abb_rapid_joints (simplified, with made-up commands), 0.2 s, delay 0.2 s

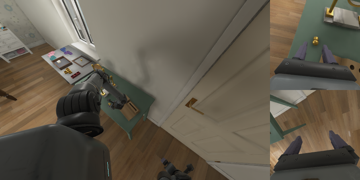R joints 2 5 -42 108 57 -101 144, 371 -50 202, 7 17 -98, 38 -91 -13, 94. L joints 2 66 -66 85 -64 -49 59, 52 584 56, -42 54 -73, 79 61 0, 52. Torso joints 617. Base. Head 74 54. Camera 180 70 961, 16 57 -81, 96 -27 0
T_ROB_R: MoveAbsJ [2.0,4.9,-41.5,107.9,56.9,-101.3,144.1], v10, fine, tool0;
T_ROB_R: g_MoveTo 94.0;
T_ROB_L: MoveAbsJ [2.4,66.1,-65.5,84.7,-64.3,-49.4,59.2], v10, fine, tool0;
T_ROB_L: g_MoveTo 51.9;
Set_torso [617.1];
Set_base [0.0,0.0,0.0];
Set_head [74.1,53.9];

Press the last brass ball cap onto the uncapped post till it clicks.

T_ROB_L: MoveAbsJ [1.4,63.8,-67.5,75.9,-54.8,-46.0,50.9], v200, fine, tool0;
Set_head [74.1,53.8];
